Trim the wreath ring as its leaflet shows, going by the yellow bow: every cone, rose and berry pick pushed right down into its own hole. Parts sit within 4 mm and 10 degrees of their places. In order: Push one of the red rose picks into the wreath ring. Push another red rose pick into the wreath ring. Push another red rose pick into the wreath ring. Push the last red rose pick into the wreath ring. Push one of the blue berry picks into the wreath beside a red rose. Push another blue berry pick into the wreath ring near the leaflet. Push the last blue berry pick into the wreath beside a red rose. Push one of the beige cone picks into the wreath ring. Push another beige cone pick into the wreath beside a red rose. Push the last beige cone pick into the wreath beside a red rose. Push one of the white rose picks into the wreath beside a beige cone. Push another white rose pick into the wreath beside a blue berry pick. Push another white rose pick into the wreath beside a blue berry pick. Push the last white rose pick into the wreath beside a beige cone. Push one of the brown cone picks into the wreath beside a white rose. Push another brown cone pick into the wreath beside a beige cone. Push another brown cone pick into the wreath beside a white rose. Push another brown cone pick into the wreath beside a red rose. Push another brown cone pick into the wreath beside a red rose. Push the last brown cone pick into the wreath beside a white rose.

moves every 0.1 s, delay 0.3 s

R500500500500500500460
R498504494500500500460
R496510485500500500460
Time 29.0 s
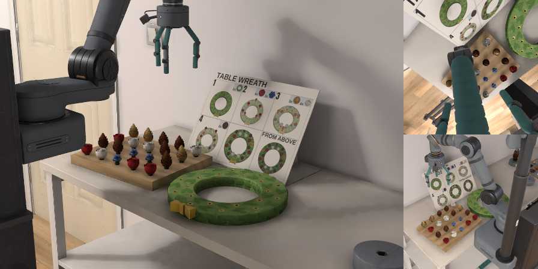C517 R478588706500600500571500430128e450510654

R494517473500500500460
R492523463500500500460
R491526458500500500460
R490527457500500500460
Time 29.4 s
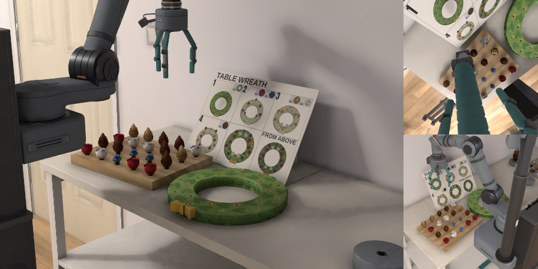C517 R478590703500600500571500430114e449508652

R489528457500500501462
R489528456
R490528456
R490528457499500500500
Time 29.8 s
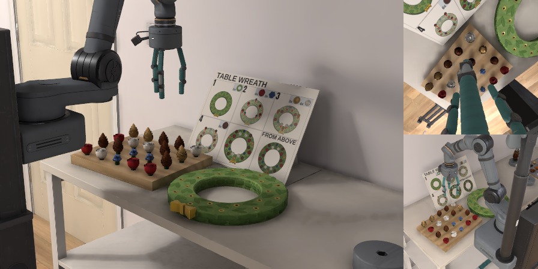C517 R474603683500600501571500430073e447504639

R490528457
R490528458
R491528461e511502487
R493527467e516506488
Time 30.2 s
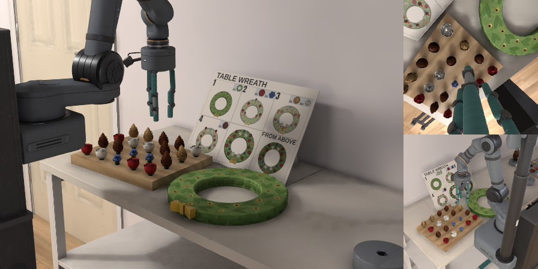C517 R469616664500600500571500430049e446501629

R494526471e516510490
R494524479e512510496
R496521488e510511503
R498513495
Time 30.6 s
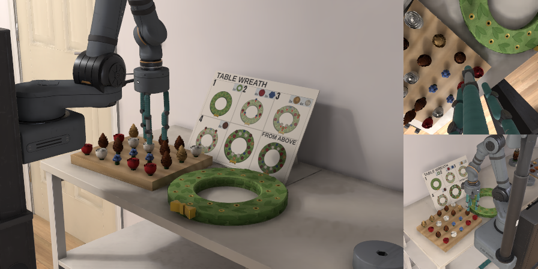C517 R466628648501600500571499430049e450502624

hold
hold
hold
R500508500
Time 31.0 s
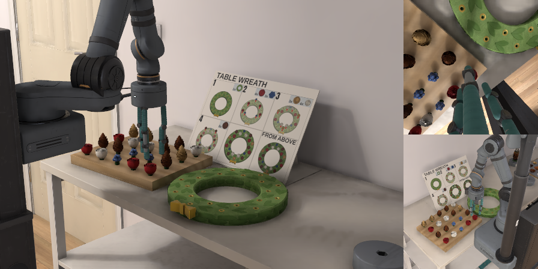C517 R465636643500600500571499430049e454507624

R499516499e506511508
R499521499e507517509
R499522499e507518511
R500520500501500500500e507517509
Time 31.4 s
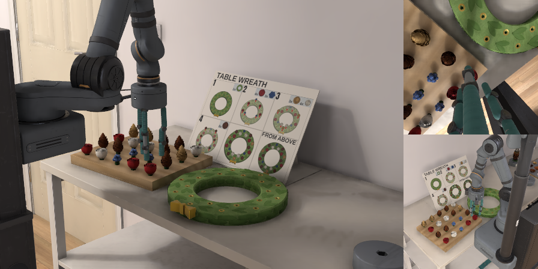C517 R465637643500600500571500430049e455508625

R500515501501500500481e504514503
R500509500e502508499
Re500504498
hold
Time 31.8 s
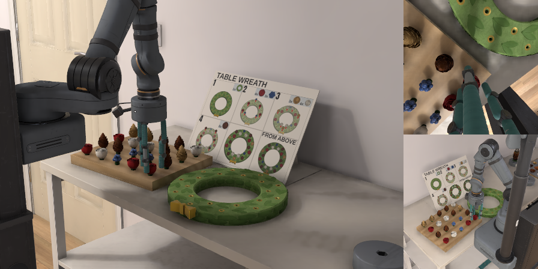C517 R465647643500600500571500430049e458515630

hold
hold
R500500500500500500494
hold
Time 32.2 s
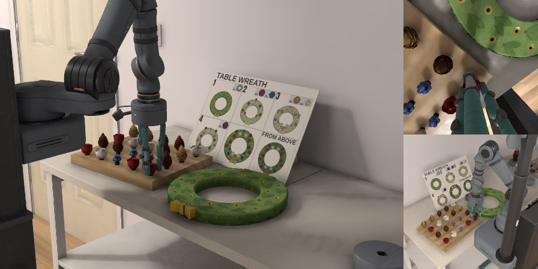C517 R465648643500600500571500430036e458517630

hold
R500491500e495493490
R500480499e490486479
R501468498e486482468
R504461496e485479463
R513460489
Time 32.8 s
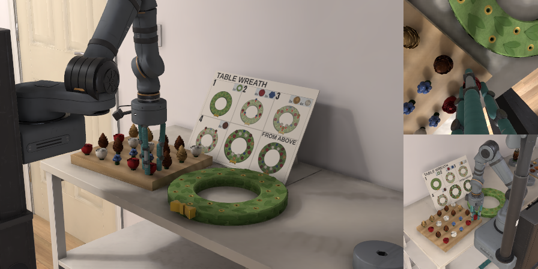C517 R465647643500600500571500430035e457516628

R524465481
R534478473
R540491467
R542498465
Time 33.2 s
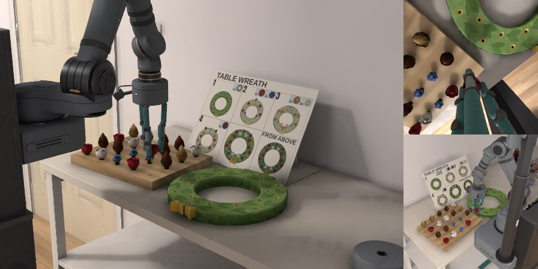C517 R467631641500600501571500430035e452508612

R543500465
R543501465
R542501465
R542501464
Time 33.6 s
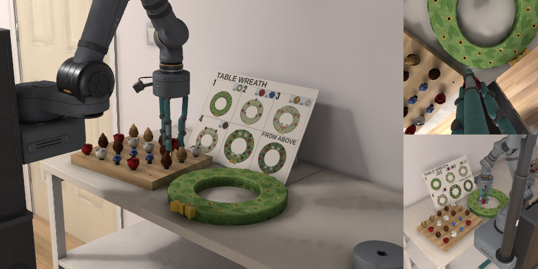C517 R483625628499600501571501430035e456506601

R542500464
R542500465
R542501466
R542501466
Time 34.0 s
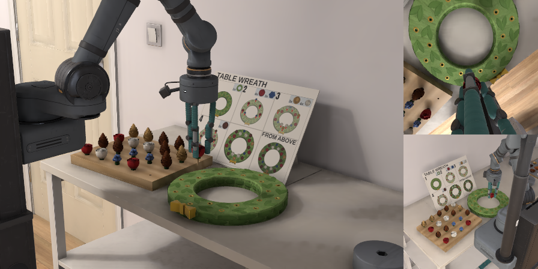C517 R502625613499600501571501430035e465509594

R541503466
R539509468
R535516472
R525521481
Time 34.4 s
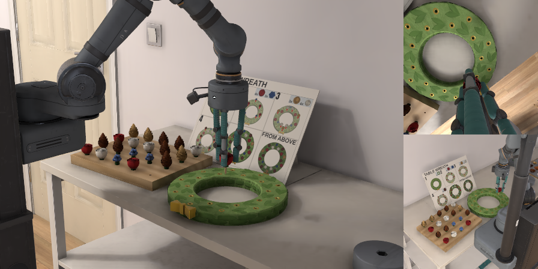C517 R518625600499600501571501430035e476515587

R512522491e512517494
R504514497
hold
R500500501
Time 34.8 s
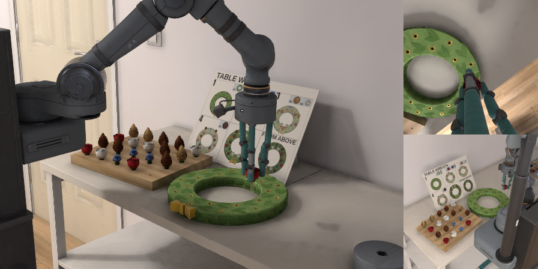C517 R535631587499600501571502430035e487524582

hold
hold
hold
R502509500
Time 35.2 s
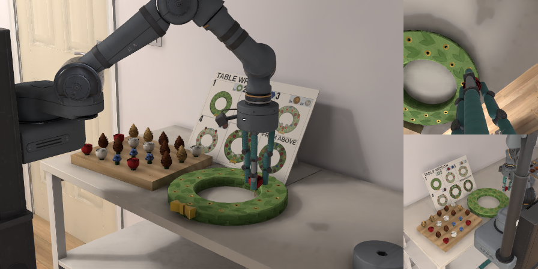C517 R536635586500600500571500430035e488526581

R504517500
R503520501
R501518501
R500515500
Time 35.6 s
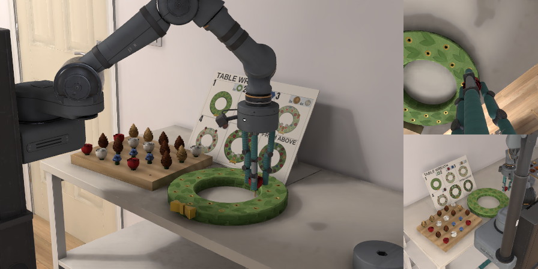C517 R536636586500600500571500430035e489527581

R500514500
R500513500
R500512500
R500507500
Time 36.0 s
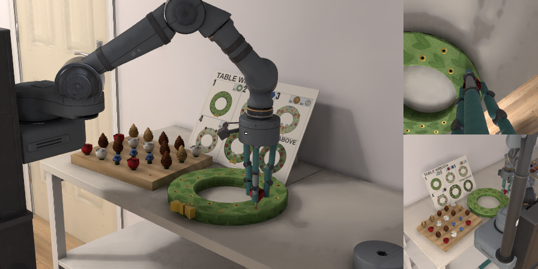C517 R537644586500600500571500430035e492532582

hold
hold
R500502500499500501514
R500501500
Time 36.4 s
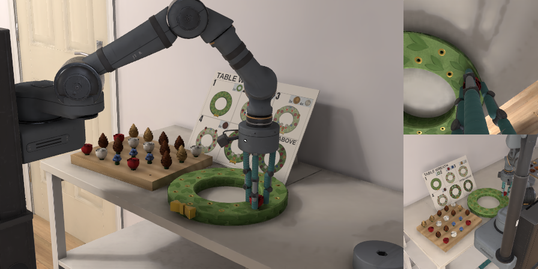C517 R537648586500600500571500430035e494534582

R500501500500500500500
hold
hold
hold
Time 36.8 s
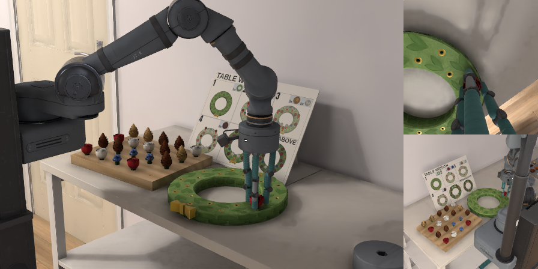C517 R537648586500600500571500430035e494534582

hold
hold
R500488500
R499476501
